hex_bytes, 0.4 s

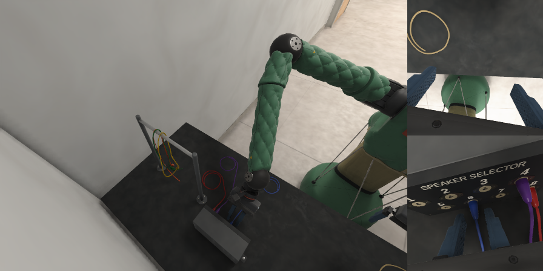R 78 805 201, -40 77 -50, -78 0 63, 29. L 549 666 117, 0 100 0, -65 0 76, 110. Base. Camera 849, -4 79 62, 100 5 0

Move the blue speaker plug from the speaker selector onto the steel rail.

81F7FF8DD800800800BD77FA8017FC800800800000800800800
